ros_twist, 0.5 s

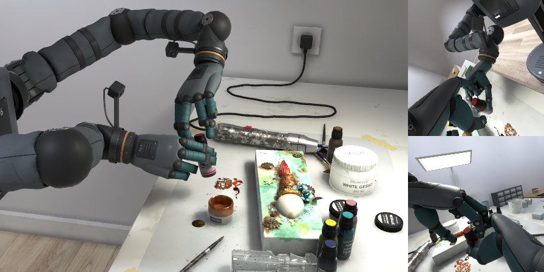R 472 122 90, 69 55 -46, 71 -61 35, 20, tips 17 25 125, 22 59 125, 7 60 125, -10 43 56, -22 41 51. L 459 138 123, 25 -22 -94, 36 93 -12, 53, tips 16 -14 124, 24 -79 125, 7 -84 125, -10 -40 65, -21 -39 59. Camera 620 -708 548, -16 88 -44, 98 19 1

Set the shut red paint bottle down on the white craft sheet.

right_twist: {linear: {x: 0.001, y: 0.002, z: 0.000}, angular: {x: 0.01, y: 0.01, z: 0.00}}
right_gripper: {position: 0.005}
right_thumb: {thumb_x: 0.000, thumb_y: 0.000, thumb_z: 0.000}
right_index: {index_x: 0.000, index_y: 0.000, index_z: 0.000}
right_middle: {middle_x: 0.000, middle_y: 0.000, middle_z: 0.000}
right_ring: {ring_x: 0.000, ring_y: 0.000, ring_z: 0.000}
right_little: {little_x: 0.000, little_y: 0.000, little_z: 0.000}
left_twist: {linear: {x: -0.017, y: 0.042, z: 0.075}, angular: {x: -0.19, y: 0.09, z: 0.48}}
left_gripper: {position: 0.052}
left_thumb: {thumb_x: 0.000, thumb_y: 0.000, thumb_z: 0.000}
left_index: {index_x: 0.000, index_y: 0.000, index_z: 0.000}
left_middle: {middle_x: 0.000, middle_y: 0.020, middle_z: 0.001}
left_ring: {ring_x: 0.000, ring_y: 0.000, ring_z: 0.000}
left_little: {little_x: 0.000, little_y: 0.000, little_z: 0.000}
